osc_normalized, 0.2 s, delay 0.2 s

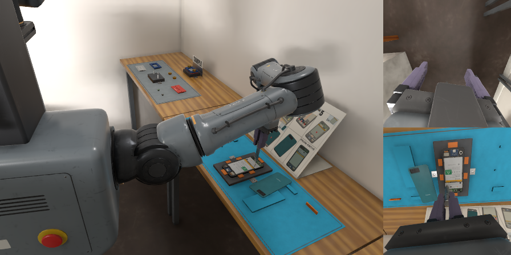R 347 -649 959, 0 0 -100, 93 37 0, 14. L 463 -23 772, 0 0 -100, 0 -100 0, 94. Base. Camera -428 -226 1572, 82 -17 -55, -19 -98 3

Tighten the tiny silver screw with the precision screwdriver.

[0.000, -0.004, 0.035, -0.001, 0.001, 0.416, 0.89, 0.000, 0.000, 0.000, 0.000, 0.000, 0.000, -1.00, 0.000, 0.000, 0.000]
